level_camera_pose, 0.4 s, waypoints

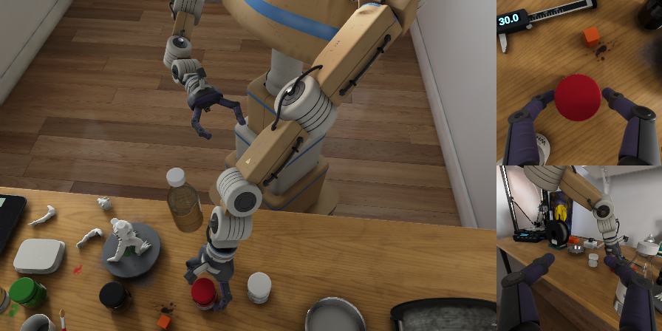R -61 662 578, 48 0 -88, -88 0 -48, 75, tips 0 -46 146, 0 46 146. L -104 843 232, -29 90 -31, -73 0 68, 69, tips 0 43 146, 0 -42 147. Camera 882, 0 82 57, 100 0 0
R485666395548500412412500452075t500500500i500500500 L474711308471590469427500568069t500500500i500500500

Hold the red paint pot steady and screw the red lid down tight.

L474711308471590469427500568059t500495500i500505500
